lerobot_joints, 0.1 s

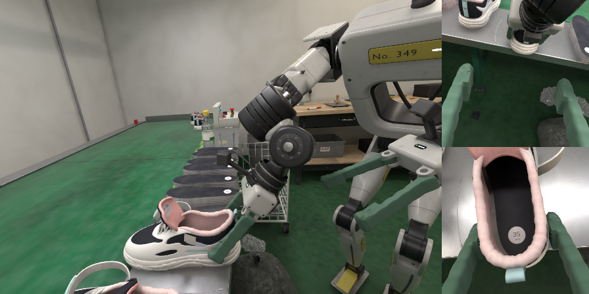R joints 103 -3 -56 40 -70 -76 -32, 807 -146 39, 45 -41 -80, -67 -74 0, 79. L joints 116 39 -102 118 -15 -39 -84, 647 32 143, 65 -58 -50, -67 -75 0, 108. Torso joints 327. Camera 1009 148 363, -58 -75 -32, -77 63 -8
{"right_j1.pos": 103.1, "right_j2.pos": -3.4, "right_j3.pos": -56.4, "right_j4.pos": 39.8, "right_j5.pos": -70.3, "right_j6.pos": -75.8, "right_j7.pos": -31.6, "right_grip.pos": 63, "left_j1.pos": 115.9, "left_j2.pos": 38.8, "left_j3.pos": -101.7, "left_j4.pos": 118.4, "left_j5.pos": -15.3, "left_j6.pos": -38.9, "left_j7.pos": -84.1, "left_grip.pos": 87, "t1.pos": 327.1}

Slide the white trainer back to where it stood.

{"right_j1.pos": 103.8, "right_j2.pos": -3.9, "right_j3.pos": -57.8, "right_j4.pos": 37.6, "right_j5.pos": -66.8, "right_j6.pos": -73.6, "right_j7.pos": -34.4, "right_grip.pos": 56, "left_j1.pos": 115.9, "left_j2.pos": 38.8, "left_j3.pos": -101.7, "left_j4.pos": 118.2, "left_j5.pos": -15.3, "left_j6.pos": -38.7, "left_j7.pos": -84.1, "left_grip.pos": 87, "t1.pos": 327.0}
